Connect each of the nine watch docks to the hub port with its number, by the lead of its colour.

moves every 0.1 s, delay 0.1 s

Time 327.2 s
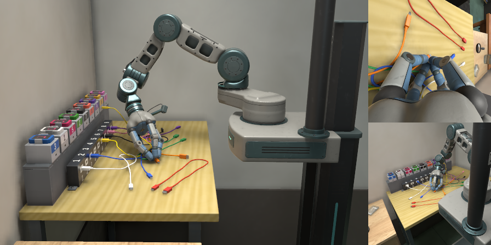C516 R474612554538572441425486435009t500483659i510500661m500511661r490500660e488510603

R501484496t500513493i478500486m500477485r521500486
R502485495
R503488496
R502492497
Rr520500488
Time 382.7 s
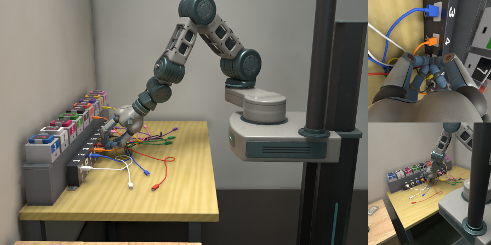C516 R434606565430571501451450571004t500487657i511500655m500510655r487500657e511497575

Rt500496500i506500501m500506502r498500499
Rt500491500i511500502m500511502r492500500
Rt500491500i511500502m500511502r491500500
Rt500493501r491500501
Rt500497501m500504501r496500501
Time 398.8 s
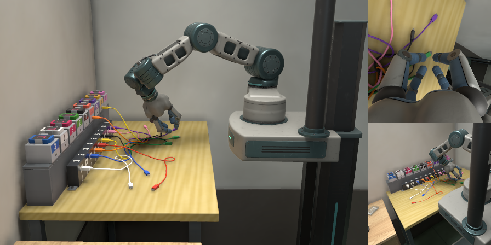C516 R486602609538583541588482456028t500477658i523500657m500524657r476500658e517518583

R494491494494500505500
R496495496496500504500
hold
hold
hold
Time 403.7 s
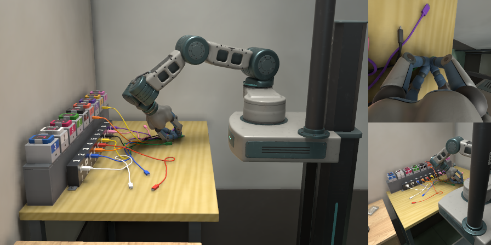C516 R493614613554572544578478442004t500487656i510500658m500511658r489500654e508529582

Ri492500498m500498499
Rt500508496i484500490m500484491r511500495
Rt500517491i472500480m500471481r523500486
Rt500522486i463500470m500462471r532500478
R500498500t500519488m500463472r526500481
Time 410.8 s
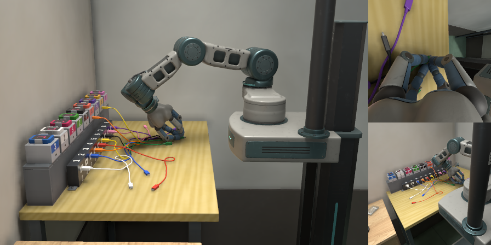C516 R496613613562572531563478426005t500482657i511500658m500506658r485500655e505531587

R500496500t500521487i468500476m500468476r525500483
R501494500t500516491i476500484m500476484r517500490
R502490500t500512495i482500490m500483490r510500495
R502486501
R504484502
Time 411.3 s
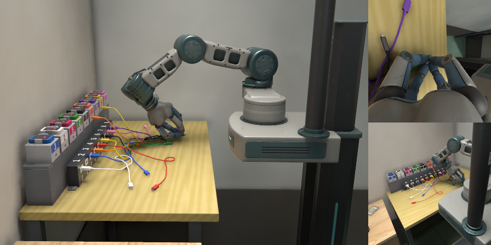C516 R496611613562572531563477426006t500481657i511500658m500506658r487500655e506528587

R504485503t500511494m500482489
R505489502
R503493501
R502496501
hold
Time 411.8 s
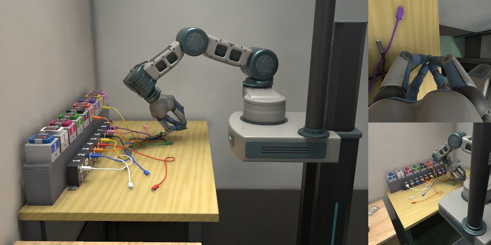C516 R498604614562572531563478426006t500482657i511500658m500507658r486500655e508522588

hold
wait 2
R500498500500497500500
R500495501501494500500
R500491501501490500500
R498488500501487500500
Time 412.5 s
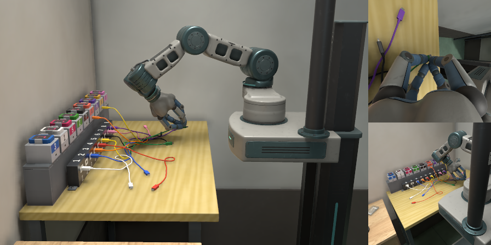C516 R498602614560572535567478429006t500482657i511500658m500507658r486500655e509520586

R496485498502484501500
R494484495502482501500
R492484493502481501500
R490484492502481501500
R489485490502481501500e514480487
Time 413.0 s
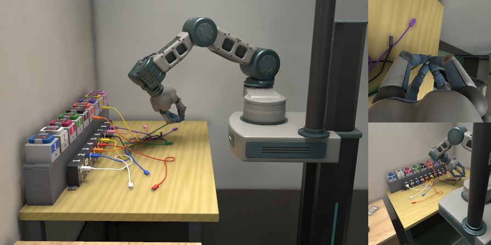C516 R495594613545572553586481453006t500482657i511500658m500507658r486500655e516512579

R489486488502481502500e514478488
R488487487501481502500e515483489
R487488486501481502500
R487489486501481502500
R486490485501481502500
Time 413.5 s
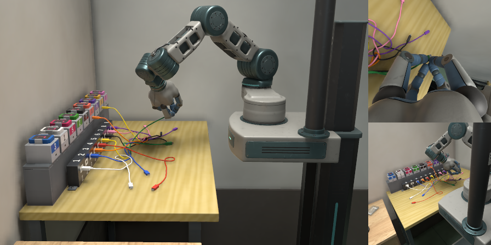C516 R488587607521571567598485485006t500482657i511500658m500507658r486500655e524504573

R486491484501481502500
R485492483501481502500
R484493482501481502500e510487495
R484494481501481502500
R484495480500481502500
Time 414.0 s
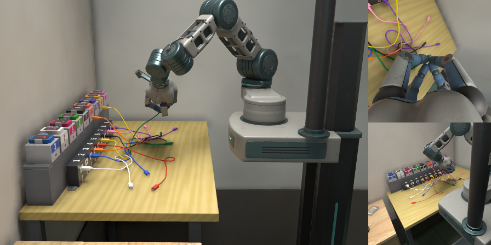C516 R479583598494571571597488520006t500482657i511500658m500507658r486500655e530498570

R485495480500481502500e510489498
R485496480500481502500t500512494i480500488m500480488r513500493e508487500
R483498478499481502500t500511495i482500489m500482489r511500494e505487501
R484499477499481502500e503488501
R484499477499481502500e503490501
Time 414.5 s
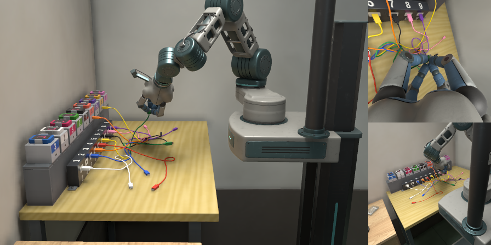C516 R470581586468570564585492552006t500482657i511500658m500507658r486500655e533493570

R484500477499481502500e503492501
R484501477499481502500t500512494i480500488m500480488r513500493e501493501
R485503476499481502500t500511494i482500489m500482489r511500494e501494501
R484504475499481502500
R485504475499481502500
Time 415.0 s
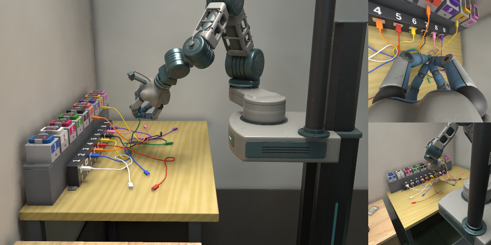C516 R461582573446569548562495578006t500482657i511500658m500507658r486500655e534489570

R485505475498481502500t500514493i478500487m500479486r514500492e496495501
R485506474498480502500t500516492i475500484m500475483r518500489e496496501
R485507474498480502500t500515493i477500486m500477485r516500491
R487509474498481502500t500512494i480500488m500481488r512500493
R486510474498481501500t500515492i477500485m500478485r515500491
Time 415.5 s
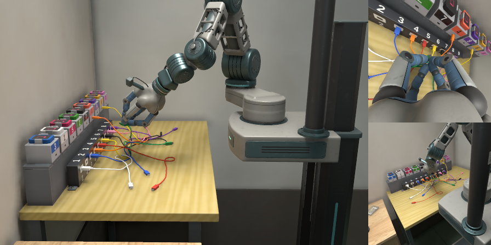C516 R453585559431568524532499595006t500481657i511500658m500506658r486500655e532489569

R485511473498481501500t500517491i473500483m500474482r519500489
R486512474498481501500t500519489i470500480m500471479r522500486
R487514474498480501500t500522488i467500477m500468476r525500484
R487515474497480501500t500524486i465500474m500466473r527500481
R486516475497481501500
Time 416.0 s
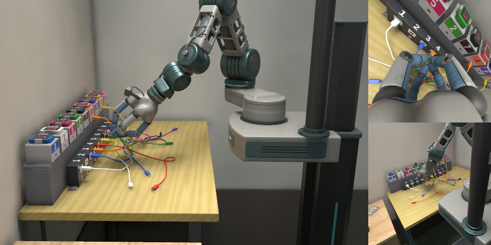C516 R446592543426567497497502600005t500481658i511500658m500506658r487500655e525491569

R487518476498481500500
R487518479498483500500
R488517483498485500500
R488515488498491500500
R488514492499496500500
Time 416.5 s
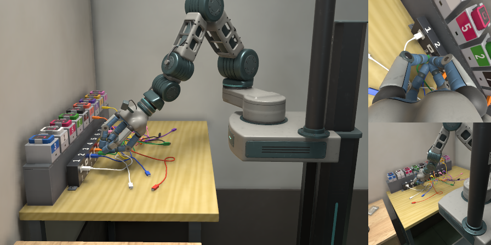C516 R439601532430566473468505595005t500481658i511500658m500506657r488500654e514496568

R490511495t500522487i468500476m500469476r523500484
R493507497t500517491i475500484m500476484r515500491
Rt500512494i482500489m500483489r509500495
hold
hold
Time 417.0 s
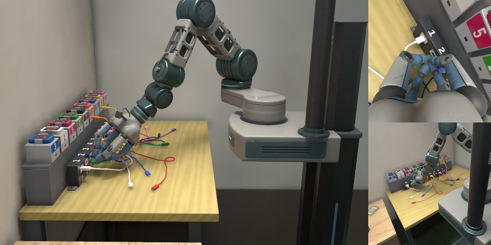C516 R436605529431566471466506594006t500481658i511500658m500506658r487500654e510499567

Ri481500489
R499500500
R497500500501501498500
R495500500
R495500500
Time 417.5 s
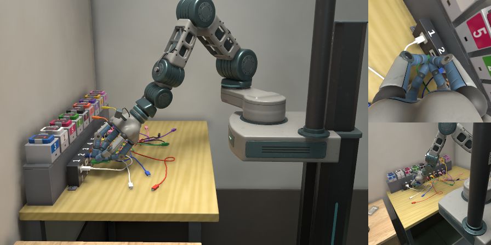C516 R435605530431567472467505594006t500481657i511500658m500506658r487500655e510499567

R496500501501500500500
R497500500
R497500500
R496500500
R496499501t500514493i478500487m500479487r514500493
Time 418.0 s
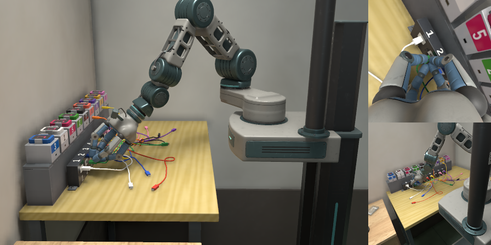C516 R433605529432568473467504594006t500482657i511500658m500506658r486500655e509499567

Rt500516492i475500484m500476484r517500490
Rt500518490i472500481m500473481r520500488
Rt500520488i469500478m500470477r523500485
Rt500523487i466500475m500467475r525500483
Rt500524486i465500474m500466473r526500482
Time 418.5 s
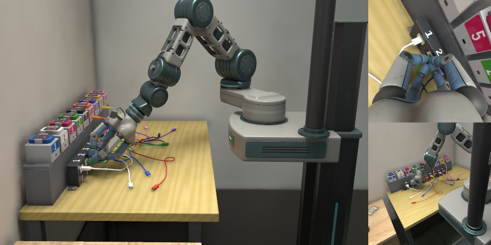C516 R433605530432568473467504594005t500481657i511500658m500506658r488500654e509499567

hold
R499500500
hold
hold
hold
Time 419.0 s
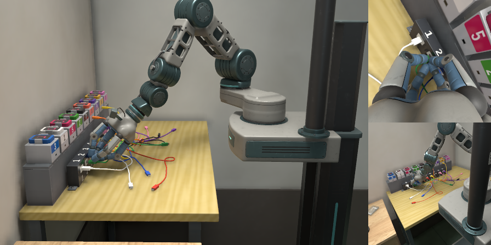C516 R433605530432568473467504594005t500481657i511500658m500505657r488500654e509499567

R501500500
R504500500
R506500500t500522487i468500477m500469476r523500485
R507500500t500516491i475500484m500477484r515500491
R506500500t500512495i482500490m500483490r508500496
R505500500
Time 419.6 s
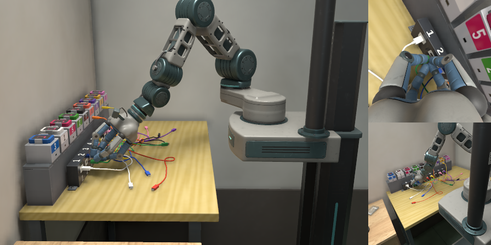C516 R435605530432568473467504594005t500481657i511500658m500506657r488500654e510499567

hold
Rt500511494i481500489r510500495
hold
hold
hold
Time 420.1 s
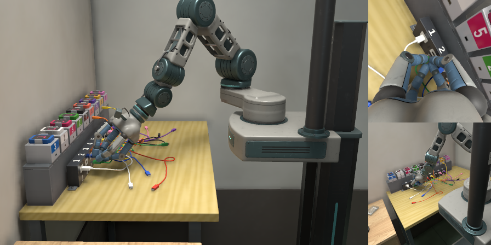C516 R436605530432568473467504594005t500482657i511500658m500506658r487500655e510498567

hold
R500500499
hold
hold
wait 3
R498499499504498500500
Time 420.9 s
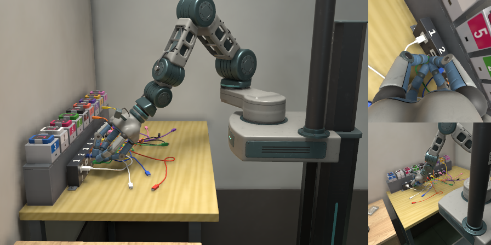C516 R436605529432568473467504594005t500482657i511500658m500506658r487500655e510498566

R497498498508496500500
R497498498509495500500
R498499498509495500500
R499499499506497500500
hold
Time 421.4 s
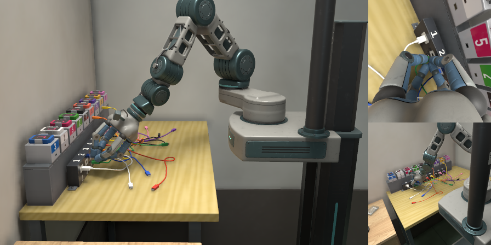C516 R435604529433571477460492591005t500482657i511500658m500506658r487500655e510497565

hold
hold
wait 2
R498500501501499499500
R495500501502498498500
R494500500
